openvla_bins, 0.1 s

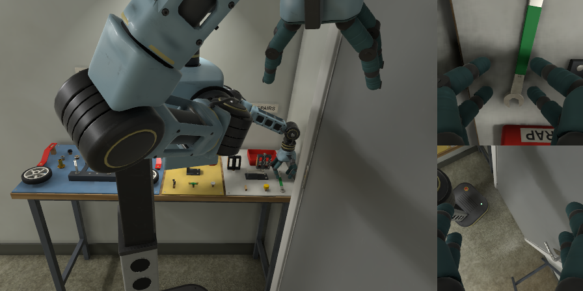R 135 -103 375, 26 59 77, 90 15 -42, 112, tips 19 -66 131, 19 66 131, -19 66 131, -19 -66 131. L 300 133 1316, -6 88 46, -100 -2 -9, 40, tips 19 28 131, 19 -28 131, -19 -28 131, -19 28 131. Base. Camera 731, 6 -88 -46

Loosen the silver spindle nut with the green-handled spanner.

128 128 128 128 128 128 255 128 128 128 128 128 128 128 128 128 128 128 128 128 130 129 128 128 128 91 128 128 128 128 128 128 128 128 128 128 128 128 128 128 128
